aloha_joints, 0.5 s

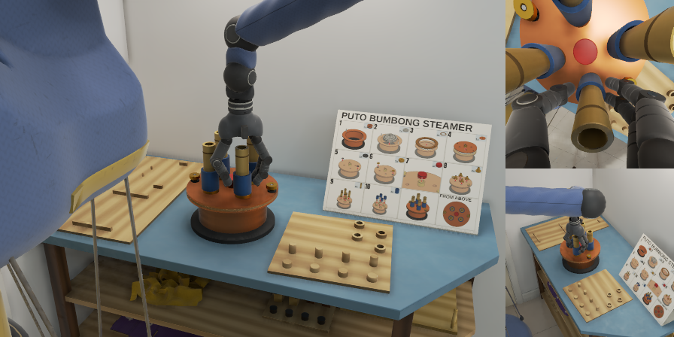R joints 90 28 -118 111 -65 -10 -139, 637 -92 163, 1 -1 -100, 65 -76 1, 51, tips 0 -38 177, 15 36 178, -15 36 178. Torso joints 905. Base. Camera -397 -613 696, 83 39 -40, 43 -90 0
[1.570, 0.482, -2.051, 1.943, -1.129, -0.182, -2.420, 0.34, 0.000, -0.038, 0.177, 0.015, 0.036, 0.178, -0.015, 0.036, 0.178, 0.905, 0.000, 0.000, 0.000]

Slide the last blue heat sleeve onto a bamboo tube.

[1.664, 0.501, -2.013, 2.014, -1.186, -0.103, -2.366, 0.34, 0.000, -0.037, 0.177, 0.015, 0.036, 0.178, -0.015, 0.036, 0.178, 0.904, 0.000, 0.000, 0.000]
